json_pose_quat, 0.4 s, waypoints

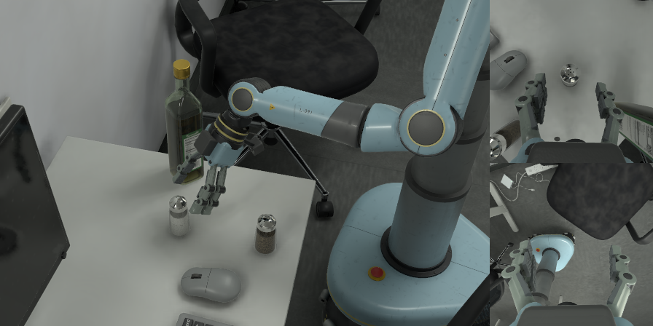R 516 -241 959, 0 0 -100, 0 -100 0, 104. L 408 546 837, 33 47 -82, 82 -57 0, 75. Camera -50 1356 1870, 27 -65 -71, -91 -41 2
{"right": {"position": [0.516, -0.241, 0.959], "rotation": [0.000, 1.000, 0.000, 0.000], "gripper": 0.104}, "left": {"position": [0.408, 0.546, 0.837], "rotation": [0.137, -0.845, -0.444, -0.265], "gripper": 0.075}}

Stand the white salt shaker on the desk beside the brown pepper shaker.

{"left": {"position": [0.425, 0.571, 0.794], "rotation": [0.137, -0.845, -0.444, -0.266], "gripper": 0.059}}
